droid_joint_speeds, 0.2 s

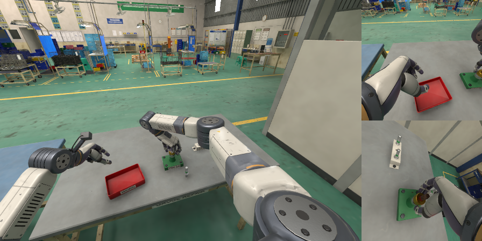R joints 77 37 -87 54 72 -115 159, 579 -413 95, 0 0 -100, -80 -59 0, 41, tips 15 19 124, 24 75 125, 7 75 125, -10 40 66, -21 39 60. L joints 57 5 -49 75 44 -62 50, 656 -119 187, -10 -56 -82, -98 18 0, 21, tips 15 -22 124, 15 -72 126, 6 -43 74, -10 -40 67, -21 -39 60. Torso joints 758. Base. Camera 117 -60 643, 63 -58 -52, -67 -74 0

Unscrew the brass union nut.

[-0.01, -0.04, 0.00, -0.08, -0.01, -0.01, 0.04, 0.57, 0.000, 0.000, 0.000, 0.000, 0.000, 0.000, 0.000, 0.000, 0.000, 0.000, 0.000, 0.000, 0.000, 0.000, 0.000, 0.00, 0.00, 0.00, -0.02, 0.01, 0.01, -0.01, 0.78, 0.000, 0.000, 0.000, 0.000, 0.000, 0.000, 0.000, 0.000, 0.000, 0.000, 0.000, 0.000, 0.000, 0.000, 0.000, 0.001, 0.000, 0.000, 0.00]
